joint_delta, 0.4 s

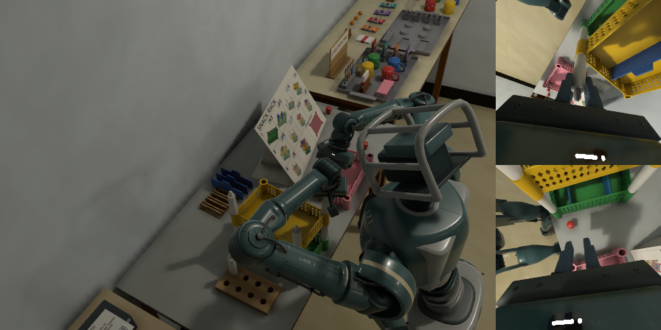R joints 72 72 -65 132 -76 73 -25, 337 -173 166, 5 49 -87, 99 -10 0, 20. L joints 122 23 -90 127 -73 64 40, 284 -40 255, 16 -35 -92, 91 41 0, 23. Torso joints 264. Base. Camera -75 789 1291, 43 -57 -70, -85 -52 -10

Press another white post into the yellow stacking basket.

R502500502500502502501500 L504498510492516513494477 B500500500
